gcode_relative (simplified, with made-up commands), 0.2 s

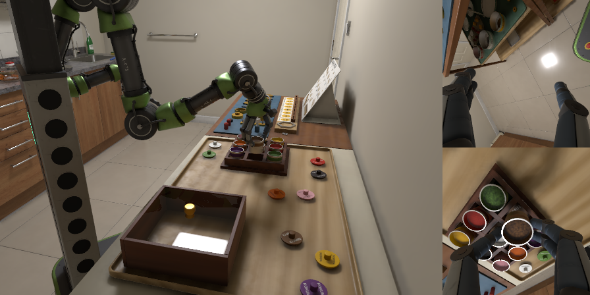R 451 -415 109, 0 0 -100, -100 -4 0, 42, tips 0 -29 144, 12 30 146, -12 30 146. L 308 218 56, 57 0 -82, -82 0 -57, 126, tips 0 75 145, 12 -74 147, -12 -74 147. Base. Camera -215 -1165 510, 52 76 -40, 82 -57 1

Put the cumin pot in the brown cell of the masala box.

T1 G91 G1 X-0.1 Y0.6 Z-21.4 A0.0 B0.0 C0.0 S27.3
